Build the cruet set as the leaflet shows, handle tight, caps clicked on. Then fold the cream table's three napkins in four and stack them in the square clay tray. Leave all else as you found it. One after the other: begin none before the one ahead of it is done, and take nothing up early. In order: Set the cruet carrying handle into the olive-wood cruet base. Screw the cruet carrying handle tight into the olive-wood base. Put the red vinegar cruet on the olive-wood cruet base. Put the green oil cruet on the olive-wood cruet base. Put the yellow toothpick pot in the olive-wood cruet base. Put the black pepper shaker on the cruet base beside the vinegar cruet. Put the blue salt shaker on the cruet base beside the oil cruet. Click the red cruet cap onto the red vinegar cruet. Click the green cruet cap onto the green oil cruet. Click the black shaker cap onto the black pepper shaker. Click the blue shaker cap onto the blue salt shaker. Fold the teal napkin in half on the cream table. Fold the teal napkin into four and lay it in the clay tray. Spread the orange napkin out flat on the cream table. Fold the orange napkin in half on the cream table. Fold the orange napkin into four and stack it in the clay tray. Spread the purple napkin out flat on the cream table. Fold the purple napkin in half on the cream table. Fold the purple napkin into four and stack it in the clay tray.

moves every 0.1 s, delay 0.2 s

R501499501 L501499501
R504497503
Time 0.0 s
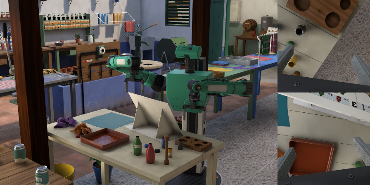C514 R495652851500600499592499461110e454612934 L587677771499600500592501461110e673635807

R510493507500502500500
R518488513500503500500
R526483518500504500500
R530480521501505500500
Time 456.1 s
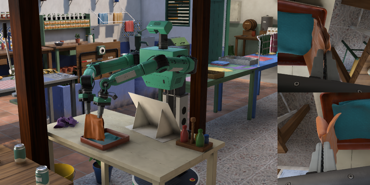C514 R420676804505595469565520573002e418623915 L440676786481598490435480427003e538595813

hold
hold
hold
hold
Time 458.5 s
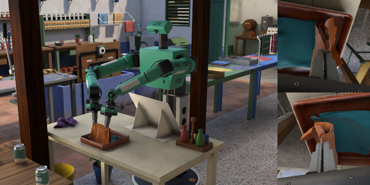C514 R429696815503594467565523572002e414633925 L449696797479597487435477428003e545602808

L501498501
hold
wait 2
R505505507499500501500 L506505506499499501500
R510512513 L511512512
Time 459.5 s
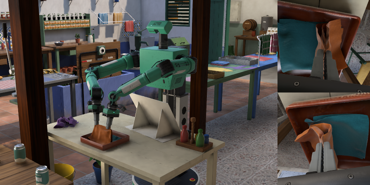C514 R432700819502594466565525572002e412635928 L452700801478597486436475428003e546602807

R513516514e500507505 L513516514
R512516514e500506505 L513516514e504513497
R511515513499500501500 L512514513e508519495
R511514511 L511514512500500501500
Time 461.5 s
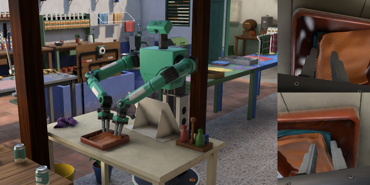C514 R445717833500593464564528571025e411643936 L465717815476596484436472428026e553612803

R505483505 L505483505
R502481504501498500500 L504484504500499500500e501488500
R498480503503496500504e496485497 L502486502501498499503e499491501
R494474504506493500500 L500484503502497498500
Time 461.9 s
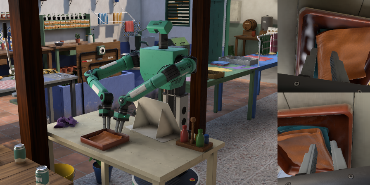C514 R446711835500593463564528571025e410641938 L466711817476596484436472428026e555609802

R490467504507491500508 L500479502502497498500
R486468505507489501500 L500476504502496498500
R482473505505487501506 L499475506503495498506
R478480506504486502500 L497477508503494498500
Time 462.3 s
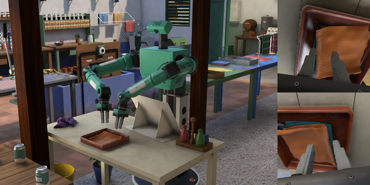C514 R443700836503596471556522580034e408634937 L466704817479597485439475425029e555604802

R476484506504485502506 L496480509503494498507e494490504
R476485505504485502500 L495482512503493497500
R475486505503485502506 L495483514502492497507
R475486505503486503500 L495484516502492498500
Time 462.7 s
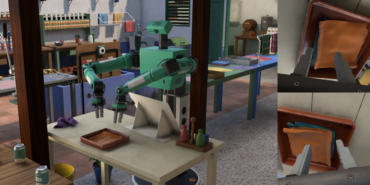C514 R433692838506597478537518591046e406628939 L465695820483598488445481419042e554599803

R475486505503486503506 L494484516503492498506
R476486505503485503500 L493484515503492498500
R475486505503485502506 L493485516502492498507
R474486505503486503500 L493485517502492498500
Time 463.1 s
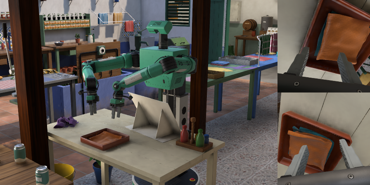C514 R424687839506598483519516597058e405624940 L462689826487599490453485413055e550596805

R475486505503486503506 L494485516502492497507
R475486505503485503500 L494484516503492498500e487494509
R475485505503485502506 L494484516503492498507
R475486505503486502500 L494484516503492498500
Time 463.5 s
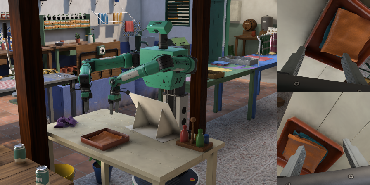C514 R411681841505599489495511599070e404620940 L459683833492599492464490407069e546594809

R475486505503486503507 L494485516502491498507
R475485505503486503500 L494484516502492498500
R476485505503486503504 L494485516503492498505
R477487505503486503500 L494486515503492498500
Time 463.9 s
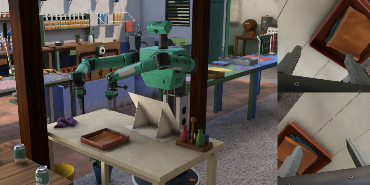C514 R400676843504600494474506596083e404617940 L455676840496600495476495403083e541591812

R480488504503488503500 L495487514502493498500
R485491503502491502500 L497489510501495499500
R490493502501494501500 L499492507501497499500
L500496503
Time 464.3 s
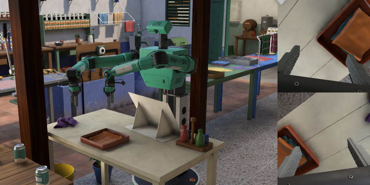C514 R390671845501600499456501590087e405613938 L452671846499600499486499401088e537589815

R500497500500499501503 L501498501501500500503
hold
hold
hold
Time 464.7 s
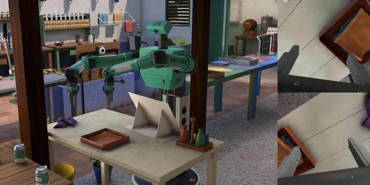C514 R388670845500600500453500588090e405613937 L452670847500600500488500401091e536589816

hold
B500497500
B499489500
B497476500
B495463499
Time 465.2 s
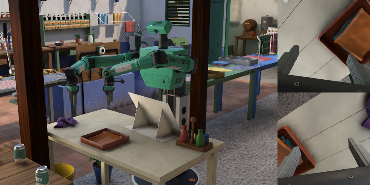C514 R388670845500600500453500588090e405612938 L452670847500600500488500401091e536589816

B493452499
B492444498
B491438498
R501499501 B491435498
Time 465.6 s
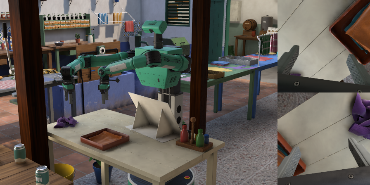C514 R376670858500600500453500588090e395612948 L440670860499600500487500401091e526589826

B491435499
B491437498
B492442498
B493449498
